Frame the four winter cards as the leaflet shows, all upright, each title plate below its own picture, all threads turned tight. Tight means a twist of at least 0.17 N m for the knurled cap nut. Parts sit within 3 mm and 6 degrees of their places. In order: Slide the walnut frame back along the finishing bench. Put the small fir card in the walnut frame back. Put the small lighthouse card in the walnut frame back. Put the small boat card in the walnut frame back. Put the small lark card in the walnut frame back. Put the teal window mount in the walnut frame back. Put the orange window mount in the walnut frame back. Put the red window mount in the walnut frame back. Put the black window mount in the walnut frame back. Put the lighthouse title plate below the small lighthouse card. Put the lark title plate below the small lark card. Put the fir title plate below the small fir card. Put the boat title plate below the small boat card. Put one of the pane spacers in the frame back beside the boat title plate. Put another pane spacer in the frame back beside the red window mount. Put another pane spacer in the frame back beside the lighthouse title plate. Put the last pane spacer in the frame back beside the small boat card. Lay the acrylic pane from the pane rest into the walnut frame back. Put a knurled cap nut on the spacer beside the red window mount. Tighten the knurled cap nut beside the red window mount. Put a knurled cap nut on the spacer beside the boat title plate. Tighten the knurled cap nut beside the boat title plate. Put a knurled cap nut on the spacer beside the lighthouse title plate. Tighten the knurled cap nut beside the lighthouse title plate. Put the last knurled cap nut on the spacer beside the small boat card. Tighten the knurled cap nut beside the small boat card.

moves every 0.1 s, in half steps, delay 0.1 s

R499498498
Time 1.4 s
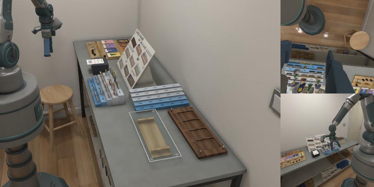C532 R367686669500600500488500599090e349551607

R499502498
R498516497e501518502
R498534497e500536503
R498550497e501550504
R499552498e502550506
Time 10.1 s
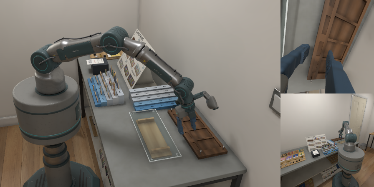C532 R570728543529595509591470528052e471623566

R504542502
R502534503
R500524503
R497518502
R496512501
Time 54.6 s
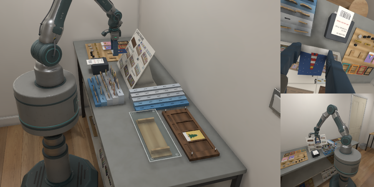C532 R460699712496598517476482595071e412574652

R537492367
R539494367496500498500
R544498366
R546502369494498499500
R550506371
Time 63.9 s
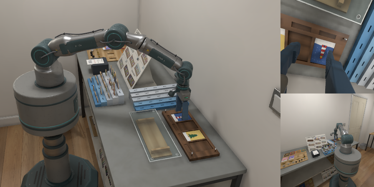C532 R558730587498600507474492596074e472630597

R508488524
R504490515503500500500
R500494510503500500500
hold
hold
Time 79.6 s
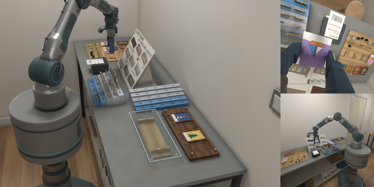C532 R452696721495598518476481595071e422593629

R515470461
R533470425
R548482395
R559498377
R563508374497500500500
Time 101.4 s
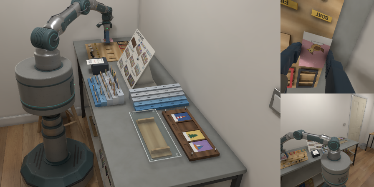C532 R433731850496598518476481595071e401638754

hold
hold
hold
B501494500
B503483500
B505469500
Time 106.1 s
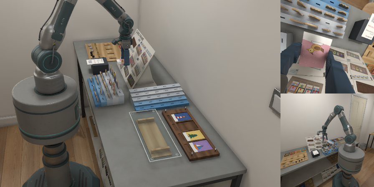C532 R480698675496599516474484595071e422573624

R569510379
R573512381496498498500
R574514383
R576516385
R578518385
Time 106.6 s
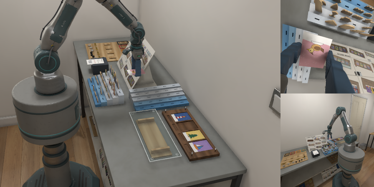C532 R498701645496599515473485595071e432575613

R581520385
R582520390
R584522393
R586526395496500498500
R588528395
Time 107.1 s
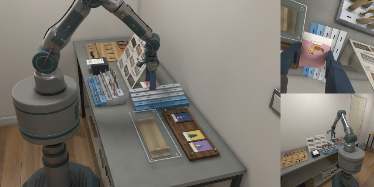C532 R518706618496599514473485595071e446583602

R591530398
R592532400
R593536404
R594538408
R595544413498498497500
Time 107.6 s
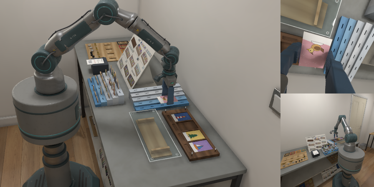C532 R541714593496599513473486595071e462600590

R591548421
R577548436
R558546454
R537538472
R522530486
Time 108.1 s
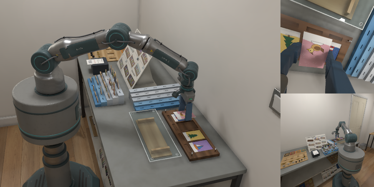C532 R561726575496599513472487595071e476626581

R511518494
R505512496
hold
hold
hold
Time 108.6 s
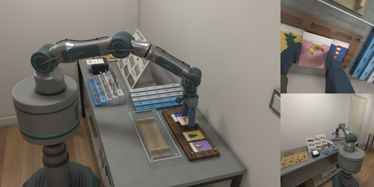C532 R565731572497599512472487595071e478634580

hold
R497498502
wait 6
R498496504
hold
R496498505
R497498502
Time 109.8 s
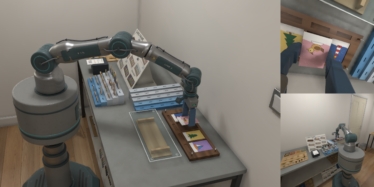C532 R565731573497599512472488595071e478634580

hold
hold
R496510501498500501500
R497522502
R497528502
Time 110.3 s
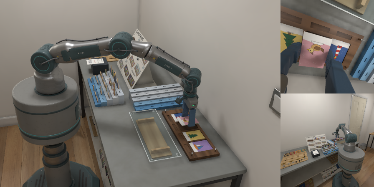C532 R565734573496599512473488595071e479636580

R497520502
R496514501
R497508502
hold
hold
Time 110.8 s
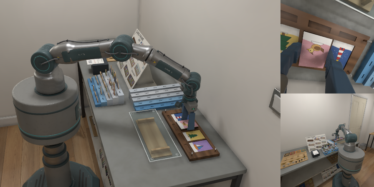C532 R565738573496599511473488595071e479638580

hold
R496498501500500500503
hold
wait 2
R500496500
R503496498
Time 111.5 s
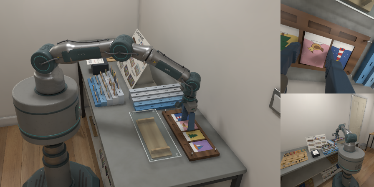C532 R565738573496599511473488595074e479638580

R505496496
R505498496
R502488499
R499472498
R498458501
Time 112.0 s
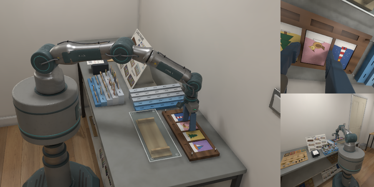C532 R566738572496599512473488595074e480641579

R497460502
R497470502
R497476502
R496486501
hold
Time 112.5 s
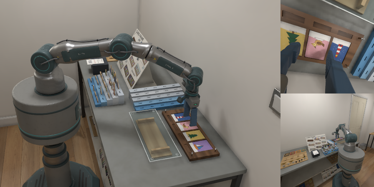C532 R566729572496599511473488595074e479636580

hold
hold
R486476508
R472456519500502500503
R446436544500502497500
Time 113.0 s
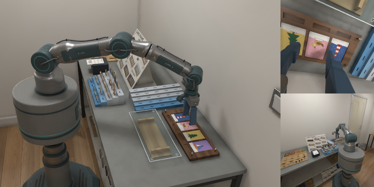C532 R565727572496599512473488595074e478634580

R418438567502502496500
R404442586502500496500
R400454594502500496500
R405464600502502496500
R406468604503502498500
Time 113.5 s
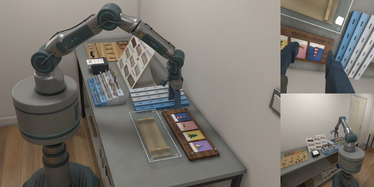C532 R544714590501599513473488596077e464603588

R410472609503500498500
R411476611503500498500
R413480614503502498500
R416482614503502498500
R417484616503500498500
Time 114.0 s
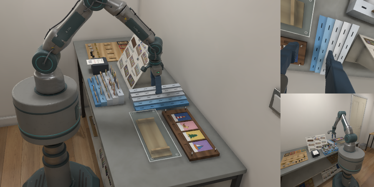C532 R522708618504599515474487596077e448585601

R420484616503500498500
R422486619503500498500
R425488620504500495500
R427492621
R429492622505502496500
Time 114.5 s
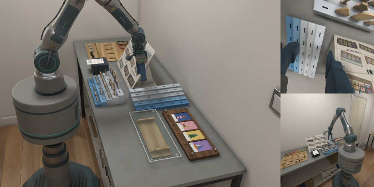C532 R503706647509598516474487596077e434576613

R433492624503502498500
R435492625505502496500
R436494627505500496500
R437496626505500496500
R441498628504500495500
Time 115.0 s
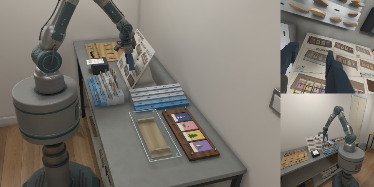C532 R486704679512598518475486596077e424574626

R444500631
R447500631505500496500
R448500630505500496500
R451500630504502495500
R453502634504502495500
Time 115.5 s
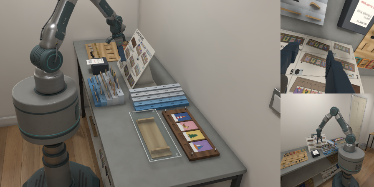C532 R472705711516597519475485596077e418578641

R459504637505500494500
R462508635506500495500
R467508635506500495500
R471510637504502495500
R478512640504502492500
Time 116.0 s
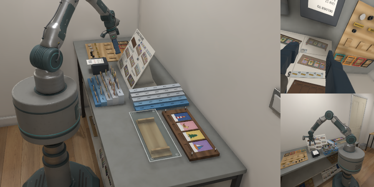C532 R462707745520596521476484596077e414589659

R487518638504502492500
R501522637507500492500
R518528632507502492500
R542540618507502490500
R564552594507502490500
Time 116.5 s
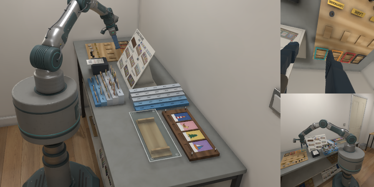C532 R461713780526594523477483596077e413612680

R572558555507500490500
R569554521
R549542498
R530532493503500498500
R514520495
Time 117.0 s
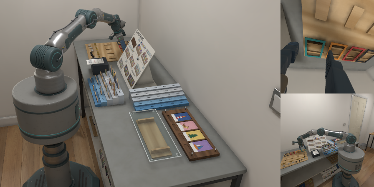C532 R475726790531592525476482595077e420639689

R506514495
hold
hold
R499496496
hold
hold
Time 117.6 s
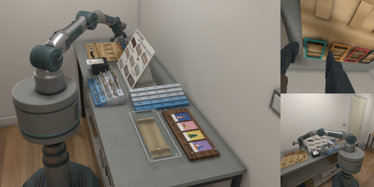C532 R477729790532591526476481595077e421641689

hold
hold
R498496494
R500496493
hold
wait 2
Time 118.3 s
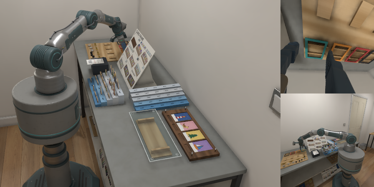C532 R477729789532591526476481595077e421640689

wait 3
R494508495
R489520496
R489526496
R493522498
R498516497
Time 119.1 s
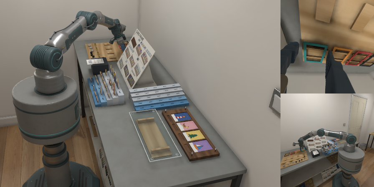C532 R476734789532591526476481595077e421642689

R498514497
R498510494
R500506493
R501500494502502499500
hold
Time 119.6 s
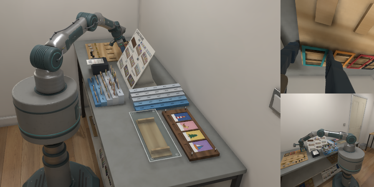C532 R476737788532591526477481595077e421643689

hold
R498496497500500500492
hold
R498496497
hold
hold
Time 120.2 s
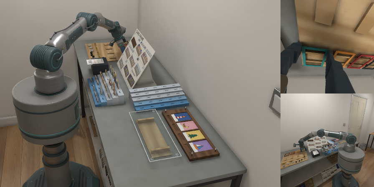C532 R476737788532591526477481595071e421643689

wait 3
R498480497
R498464497
R498458497
R498468497
R498476497
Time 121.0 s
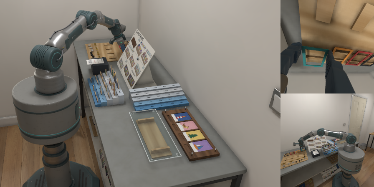C532 R476732788532591526477481595071e421640689

R498482497
hold
hold
hold
R490474500
